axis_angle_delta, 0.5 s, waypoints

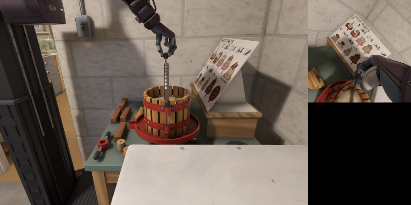R 537 -25 340, 1 1 -100, 97 26 1, 11, tips 12 26 104, 20 50 105, 5 51 105, -9 36 47, -18 35 43. Base. Camera 523 -737 423, -5 92 -38, 100 4 -3

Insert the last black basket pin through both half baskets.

position: 0.1 0.0 -6.4; rotation: 0.62 0.78 0.06 0.5; gripper: 0.0; thumb: 0.1 0.9 -0.3; index: -0.1 -0.4 -0.1; middle: 0.0 -0.5 -0.2; ring: 0.0 0.0 0.0; little: 0.0 0.0 0.0
base: 0.0 0.0 0.0
